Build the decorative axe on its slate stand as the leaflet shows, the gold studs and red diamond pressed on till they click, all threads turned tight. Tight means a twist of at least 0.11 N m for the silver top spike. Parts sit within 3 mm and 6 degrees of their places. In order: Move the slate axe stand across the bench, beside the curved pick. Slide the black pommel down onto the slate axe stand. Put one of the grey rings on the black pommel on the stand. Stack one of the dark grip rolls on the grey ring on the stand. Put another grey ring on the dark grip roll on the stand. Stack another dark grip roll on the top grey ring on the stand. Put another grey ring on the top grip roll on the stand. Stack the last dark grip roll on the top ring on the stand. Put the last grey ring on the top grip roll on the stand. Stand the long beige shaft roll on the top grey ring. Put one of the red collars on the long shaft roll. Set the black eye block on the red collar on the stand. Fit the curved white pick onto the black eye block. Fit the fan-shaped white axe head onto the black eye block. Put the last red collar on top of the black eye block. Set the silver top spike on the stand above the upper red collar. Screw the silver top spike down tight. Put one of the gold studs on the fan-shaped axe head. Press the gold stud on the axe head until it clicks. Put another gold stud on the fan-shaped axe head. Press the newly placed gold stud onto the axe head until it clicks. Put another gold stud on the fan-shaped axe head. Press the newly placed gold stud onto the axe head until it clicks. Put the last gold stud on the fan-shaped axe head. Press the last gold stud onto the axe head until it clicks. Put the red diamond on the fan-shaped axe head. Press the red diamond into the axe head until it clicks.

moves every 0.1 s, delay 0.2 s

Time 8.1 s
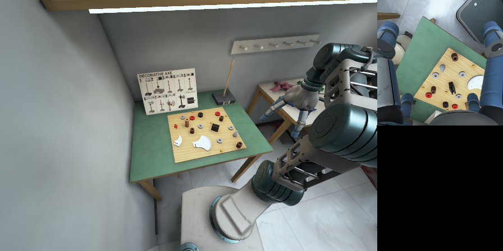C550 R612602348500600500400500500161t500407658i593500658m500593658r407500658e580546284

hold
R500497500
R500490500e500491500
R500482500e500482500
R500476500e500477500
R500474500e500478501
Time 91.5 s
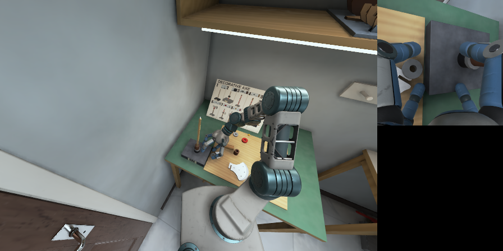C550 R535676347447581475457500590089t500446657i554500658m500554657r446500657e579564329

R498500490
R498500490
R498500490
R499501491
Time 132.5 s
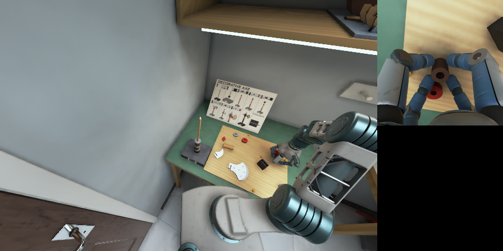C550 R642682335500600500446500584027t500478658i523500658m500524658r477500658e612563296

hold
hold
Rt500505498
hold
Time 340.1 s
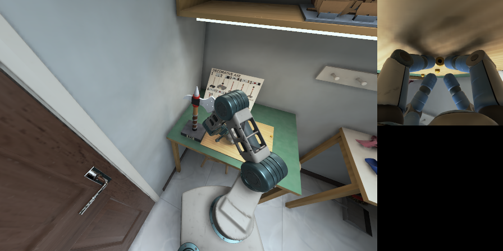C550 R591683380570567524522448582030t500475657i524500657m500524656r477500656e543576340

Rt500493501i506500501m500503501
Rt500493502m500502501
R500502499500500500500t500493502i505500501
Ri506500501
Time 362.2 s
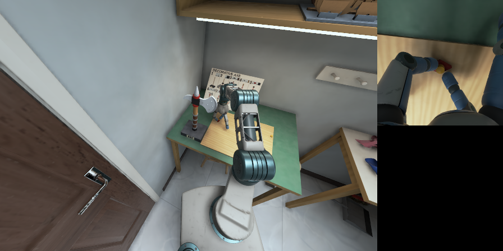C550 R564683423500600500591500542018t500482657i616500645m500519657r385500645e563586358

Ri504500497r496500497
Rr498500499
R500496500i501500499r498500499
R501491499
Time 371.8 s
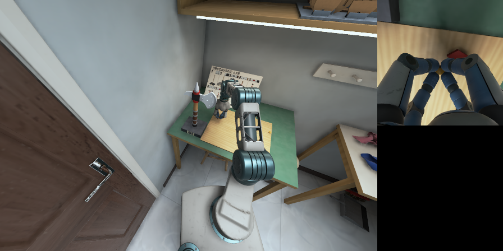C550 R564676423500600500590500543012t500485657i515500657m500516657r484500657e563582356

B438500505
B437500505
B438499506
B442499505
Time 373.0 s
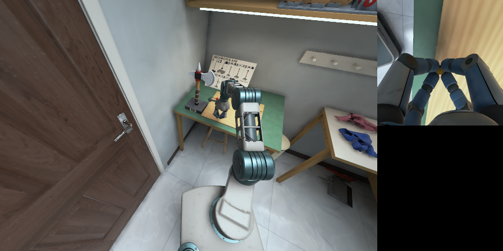C550 R564676423500600500590500543012t500485657i515500657m500516657r484500657e563582356

hold
hold
R494494501506501499500
R488486502512502498500
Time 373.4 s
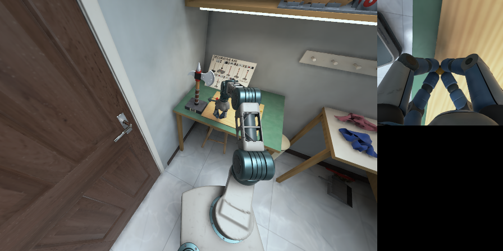C550 R564675423500600500590500543012t500484657i515500657m500515657r484500657e563582356

R481477502518503496500
R478473503522504495500
R474468503524503494500
R474465502525503493500
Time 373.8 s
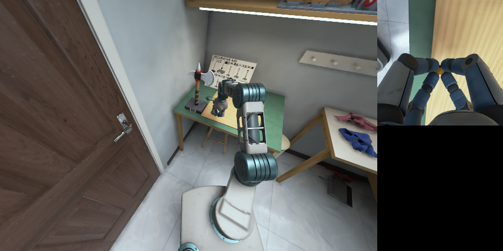C550 R557667425506597524592486537012t500484657i515500657m500515657r484500657e559569346

R473463503526502491500
R473463504526501489500
R473463505525501488500
R475463507525501487500
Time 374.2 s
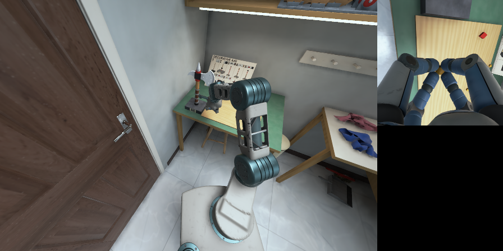C550 R547652427518580557589463525012t500484657i515500657m500515657r484500657e550559333

R477462509526502485500
R480462512527503484500
R485463515527504484500
R490464518527505486500e462526516
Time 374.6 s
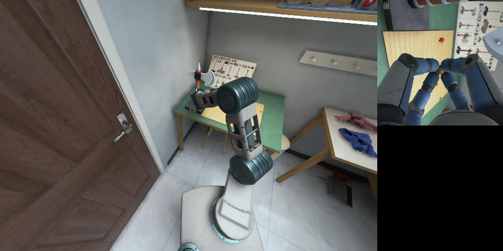C550 R538635431532550580580440505012t500484657i515500657m500515657r484500657e536559330

R496466520526506488500
R501471519523506491500
R503479516518505494500
R505486512514504497500
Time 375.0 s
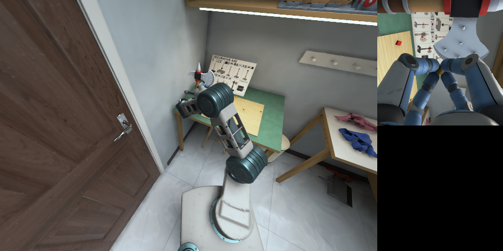C550 R536620439544513589568431477012t500484657i515500657m500515657r484500657e523569337

R505493507508503498500
hold
hold
hold
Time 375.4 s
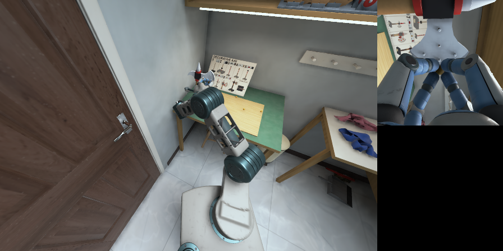C550 R538615442547500588565432466012t500484657i515500657m500515657r484500657e520575341

hold
hold
R502500503
R503500507
R505501510
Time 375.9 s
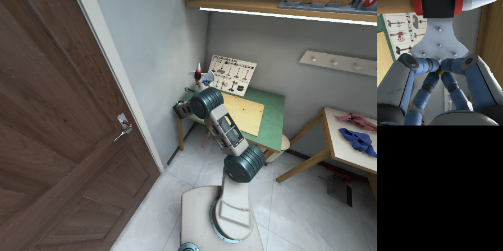C550 R538615443548500588565432465012t500484657i515500657m500515657r484500657e520575342

R505501511
R505500510
R503500507500499501500
R502500504
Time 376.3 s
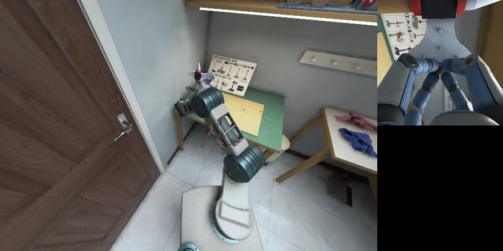C550 R540616447548500588565432465012t500484657i515500657m500515657r484500657e521576344

hold
hold
hold
hold
hold
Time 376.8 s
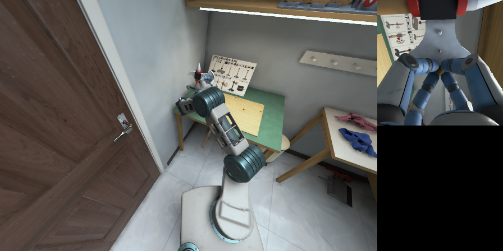C550 R540616448547501588565433466012t500484657i515500657m500515657r484500657e522576344

R500501499
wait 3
R501499501
R501499502500501499500t500503499i496499498m500497499r502499499
R502499504
R502500504
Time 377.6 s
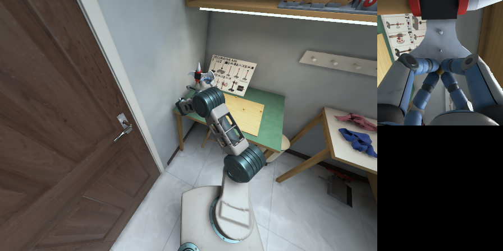C550 R541616448547501588565433466012t500484657i515500657m500515657r484500657e522576345

R503499504500498500500
R504499504500496500500
R505500505500494500500
R505501506500493500500
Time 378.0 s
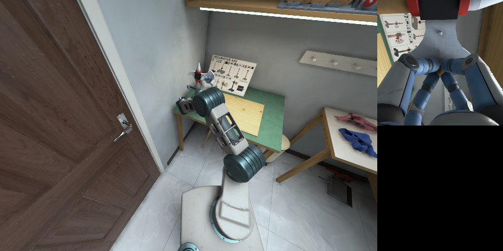C550 R541615450546500589565432466012t500485657i515500657m500516657r484500657e524576345

R504500505500493500500
R504499504500494500500
R502498502500496500500
R502498501
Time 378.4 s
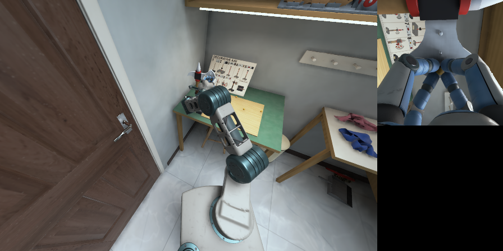C550 R543616452538500593568432472012t500485657i515500657m500516657r484500657e529574344

hold
R501499500
R501500500
R501501500
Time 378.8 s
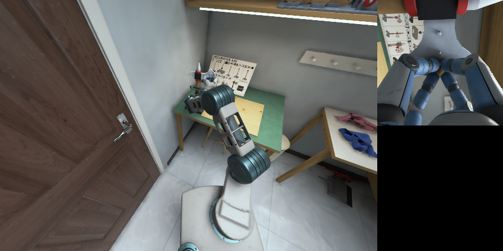C550 R544615452536500593569432474012t500485657i515500657m500516657r484500657e530573344

R500501500
Rt500502499i497499499r503499499
R499500501
hold
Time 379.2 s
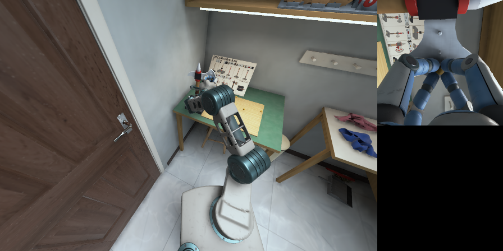C550 R544615452536500593569432474012t500485657i515500657m500516657r484500657e530574344

R499499501
hold
R500498500
R501499500
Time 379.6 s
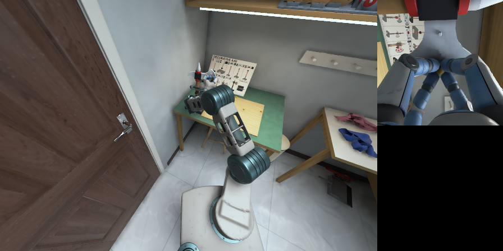C550 R543615453536500593569432474012t500485657i515500657m500516657r484500657e530574344

R501500500500499500500
R502501501500498500500
hold
Rt500501499i498499499r502499499
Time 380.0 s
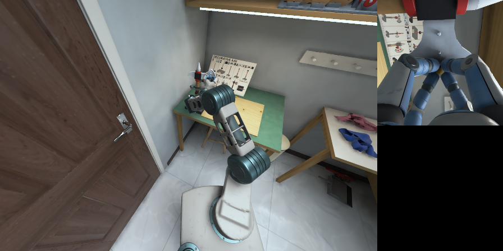C550 R544615453535500594569432474012t500485657i515500657m500516657r484500657e531573344

Ri499500500m500499500r501500500
R500500500t500499500i501500500m500501500r499500500
Rt500497500i503500500m500503500r497500500
Ri503500500m500503500r497500500
